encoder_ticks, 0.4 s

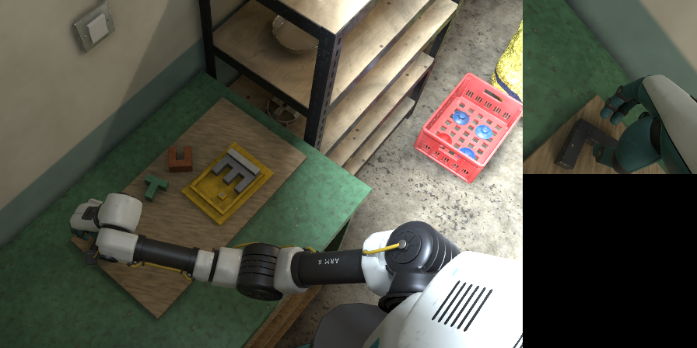R joints 45 0 54 -8 -63 13, 677 -252 63, 0 0 -100, 98 -20 0, 31, tips 15 24 124, 24 70 126, 7 70 125, -10 40 66, -22 39 60. Torso joints 431. Base. Camera 228 160 1295, 7 -46 -88, -98 -18 2
2564,2049,2664,1960,1332,2194,31,15,24,124,24,70,126,7,70,125,-10,40,66,-22,39,60,431,0,0,2048

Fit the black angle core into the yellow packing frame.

2560,2050,2622,1956,1377,2201,10,15,37,124,24,57,126,7,58,125,-10,40,66,-21,39,60,431,0,0,2048
